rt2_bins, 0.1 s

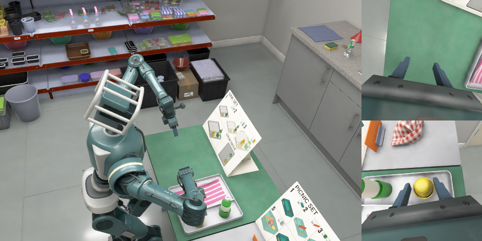R 333 -334 60, 13 -64 -76, -98 -18 -1, 58. L 364 161 152, 21 -1 -98, 1 -100 1, 60. Base. Camera -42 -1071 1390, 25 70 -67, 95 -31 3

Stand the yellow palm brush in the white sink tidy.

0 128 128 128 128 128 128 112 128 128 128 128 128 128 115 128 128 128
